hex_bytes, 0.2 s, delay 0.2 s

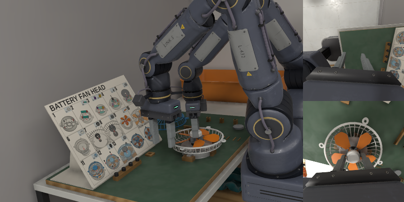R 105 491 1293, 1 100 0, 16 0 99, 50. L -10 406 1019, 0 100 0, -75 0 67, 47. Base. Camera 590, -3 27 96, 99 11 0

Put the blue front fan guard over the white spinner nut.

8128A069C80080080099280080080080080080092A800800800
